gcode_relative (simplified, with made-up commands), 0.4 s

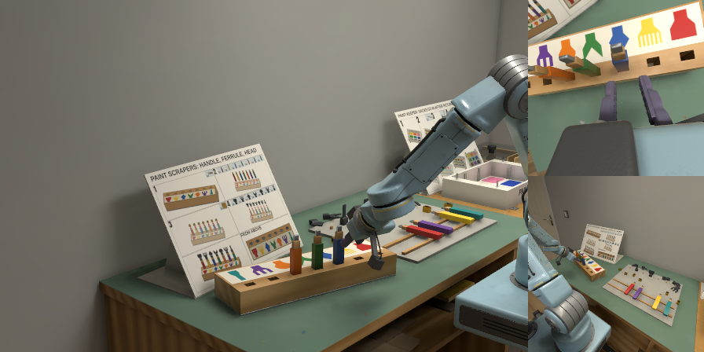R 376 359 974, 68 -19 -70, -26 -96 0, 30. Base. Camera -519 1579 1526, 66 -70 -26, -73 -69 0

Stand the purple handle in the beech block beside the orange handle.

G91 G1 X13.5 Y-84.2 Z-4.1 A-14.4 B7.1 C-6.2 S29.8
